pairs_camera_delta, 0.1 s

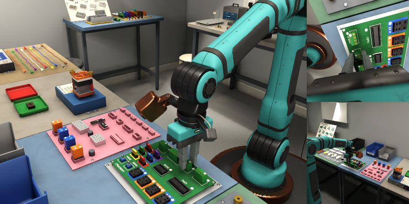R 91 155 747, 0 89 45, -82 26 -52, 26. Camera 512, 0 -89 -45

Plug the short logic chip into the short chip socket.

position x=+0 y=-6 z=-3 rotation rx=+0.0 ry=-0.1 rz=+0.1
